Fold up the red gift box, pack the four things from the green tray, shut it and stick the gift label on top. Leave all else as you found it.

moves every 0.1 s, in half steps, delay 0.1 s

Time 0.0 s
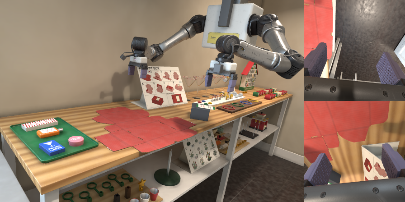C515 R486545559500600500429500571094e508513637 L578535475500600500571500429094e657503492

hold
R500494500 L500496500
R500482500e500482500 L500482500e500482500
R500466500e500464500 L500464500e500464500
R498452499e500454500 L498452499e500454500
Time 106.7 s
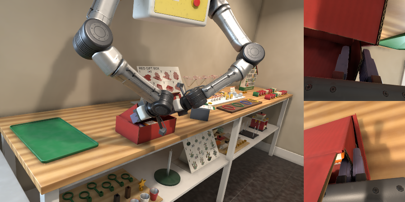C515 R531576508443558558575507566002e617499505 L493577470444561557433507426022e456499428

L501498496501502502500
L504496493501504506500
L512486476499506506500
L521470455495510503500
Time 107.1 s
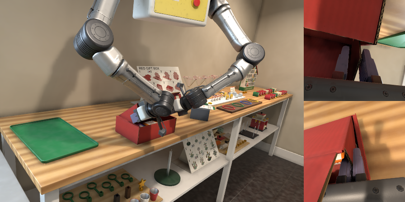C515 R531576508443558558575507566002e617499505 L493576469443558558431505428022e456499428

L504464446487522495500
L470468452480536487500
L441474464475544482500
L434478475474546480500e357448506
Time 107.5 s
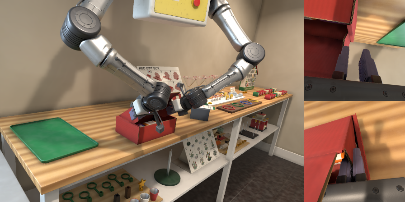C515 R532576507443558558575507566002e617499505 L491569459459568561418502442022e447492423

L438482492474546478540
L443486516474546478540
L450490538472546479540
L454494555474548480540
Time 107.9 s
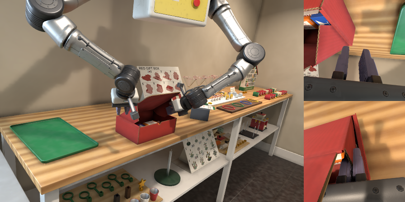C515 R532576507443558558575507566002e617499505 L478566459491584554404508472022e419481427

L460496567474548480540
L467498570474546480540
L484500568474544480540
L500502564476542480540
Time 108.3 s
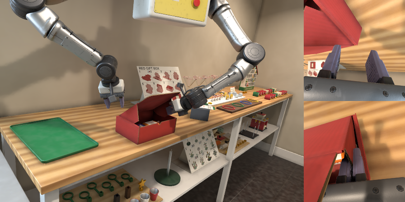C515 R532576507443558558575507566002e617499505 L471565474520592534402520504053e400474438

L513504560476542480534e462528577
L525510559476542480500e471544590
L537512562476542480500e483558601
L545514562474544480500e493566618
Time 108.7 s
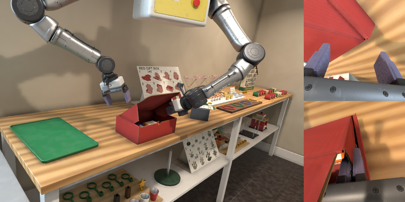C515 R532576507443558558575507566002e617499505 L474566487540591509411536528088e392479454

L549516565472546479500
L549514565472548479500
L547514564472548479500
L545516555473546482500
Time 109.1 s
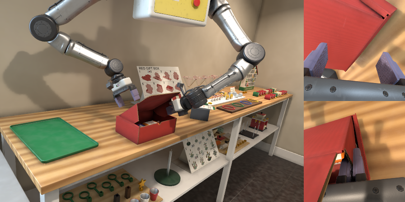C515 R532576507443558558575507566002e617499505 L485569501551583476431556546092e392493482

L544518541477540484500
L540520515486524491500
L532524495
L530528476498500500500
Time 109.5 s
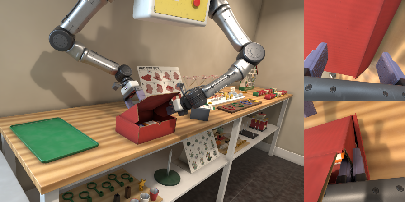C515 R532576507443558558575507566002e617499505 L493573508550573453449568552092e400502506

L527526473
L516516483
L505506495
hold
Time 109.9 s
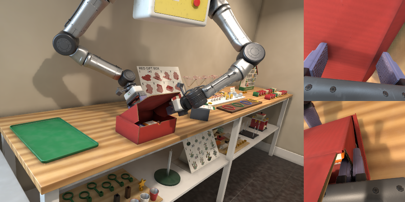C515 R532576507443558558575507566002e617499505 L498578504550573453449569552092e405506505

hold
R500500500500500500500
hold
hold
hold
R500500500500500500520
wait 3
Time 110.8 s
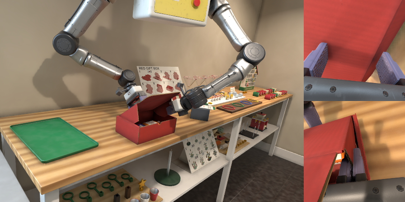C515 R532576507443559558575507566002e617499505 L498578504550573453449568552092e405506505

hold
hold
L500500498
R505500497497498495500
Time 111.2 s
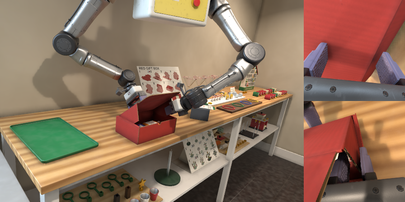C515 R532576507443559558575507566022e617499505 L498578504550573453449568552092e405506505

R510498492496496491500
R526484475498496489500
R541468456500496492528
R537454439503498497500
